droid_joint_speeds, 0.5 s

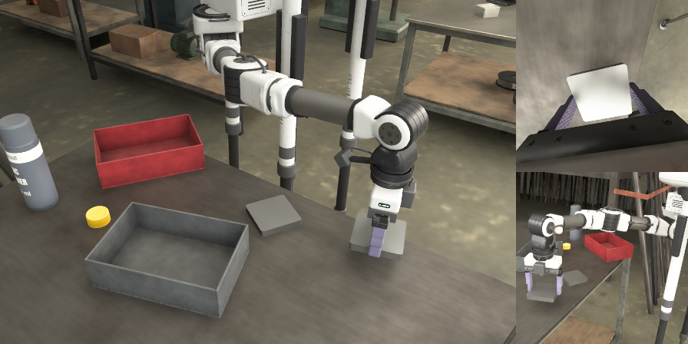R joints -63 99 -91 40 -84 97 -22, 316 686 69, 0 -1 -100, -80 -60 0, 91. Torso joints 610. Camera 836 1067 643, -45 -67 -58, -83 56 -1

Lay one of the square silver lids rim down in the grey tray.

[0.00, 0.08, 0.03, -0.05, 0.03, 0.08, -0.04, 0.26, 0.000]
